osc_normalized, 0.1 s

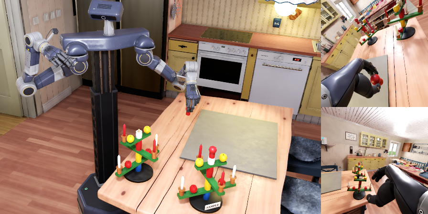R 338 -303 473, 35 58 -74, 91 0 42, 46, tips 15 16 125, 23 77 126, 6 78 126, -10 40 66, -21 39 59. L 479 310 189, -2 -5 -100, -96 28 1, 25, tips 15 -27 123, 24 -67 125, 6 -68 125, -10 -42 56, -22 -41 51. Base. Camera 1888 -604 1063, -79 41 -46, 44 90 4

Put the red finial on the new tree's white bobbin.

[0.000, 0.000, 0.000, 0.000, 0.000, 0.000, 0.04, 0.000, 0.000, 0.000, 0.000, 0.000, 0.000, 0.000, 0.000, 0.000, 0.000, 0.000, 0.000, 0.000, 0.000, 0.000, 0.065, -0.123, 0.053, -0.003, 0.002, 0.012, 0.78, 0.000, 0.000, 0.000, 0.000, 0.000, 0.000, 0.000, 0.000, 0.000, 0.000, 0.000, 0.000, 0.000, 0.000, 0.000, 0.000, 0.000, 0.000]
